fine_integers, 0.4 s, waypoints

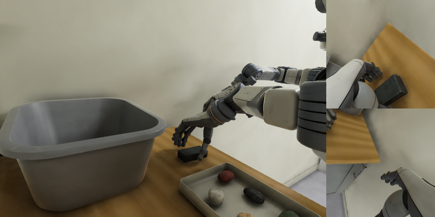R 369 -262 67, 0 0 -100, 100 0 0, 96, tips 15 -12 123, 21 106 124, 4 106 125, -13 107 122, -28 104 102. L 467 12 24, 23 15 -96, -70 71 -6, 71, tips 15 -4 124, 21 -90 126, 4 -89 125, -13 -90 122, -28 -90 108. Camera 451 561 290, 20 -95 -25, -97 -22 6
36893,-26177,6714,-22203,-22216,3,9600,1495,-1205,12306,2111,10566,12424,395,10633,12532,-1254,10669,12163,-2815,10436,10223,46727,1195,2407,-11033,26470,665,7068,1537,-404,12430,2126,-9007,12553,352,-8936,12546,-1285,-8981,12199,-2756,-9042,10849

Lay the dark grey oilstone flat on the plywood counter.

36890,-26176,6713,-22202,-22216,3,9600,1492,-1200,12307,2112,10562,12425,393,10631,12533,-1256,10666,12164,-2816,10434,10224,46850,1163,6923,-11032,26467,666,9600,1518,1278,12327,2114,-10281,12556,351,-10603,12518,-1285,-10366,12175,-2744,-10392,10309
